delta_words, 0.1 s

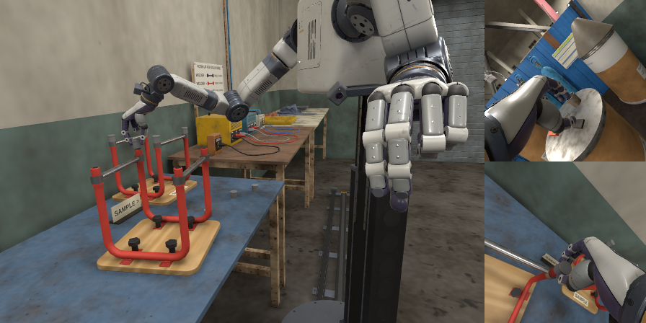R -362 166 978, 0 100 0, -97 0 24, 20, tips 14 30 124, 24 65 125, 6 66 125, -10 43 56, -22 42 51. L 134 97 253, -19 82 -53, 51 55 66, 40, tips 15 -19 124, 23 -74 126, 6 -75 125, -10 -40 66, -21 -39 60. Base. Camera 1201, -1 25 97, 100 4 0

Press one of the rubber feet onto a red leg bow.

R down 4 cw 4 close 14t501510497i499494498m501497499r500500500l500500500 L right 0 open 1t500500500i500500500m500500500r500500500l500500500 B500500500
